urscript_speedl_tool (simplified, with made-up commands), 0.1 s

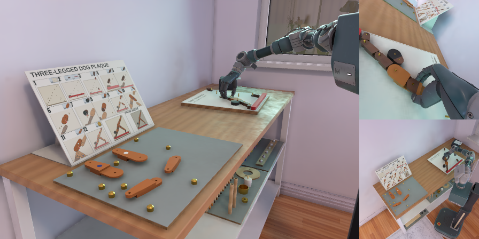R 274 331 1463, -2 100 0, -86 -2 -50, 34, tips 15 22 125, 24 70 125, 7 72 126, -10 43 56, -22 42 51. Base. Camera 368, 0 31 95, 100 0 0

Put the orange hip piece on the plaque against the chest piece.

speedl(in_tool([0.000, 0.000, 0.000, 0.00, 0.00, 0.00]), a=5)
rq_move(161)
set_thumb([-0.004, -0.011, 0.001])
set_index([-0.001, 0.017, 0.001])
set_middle([-0.002, 0.017, 0.002])
set_ring([0.000, 0.000, 0.000])
set_little([0.000, 0.000, 0.000])
set_base([0.000, 0.000, 0.00])
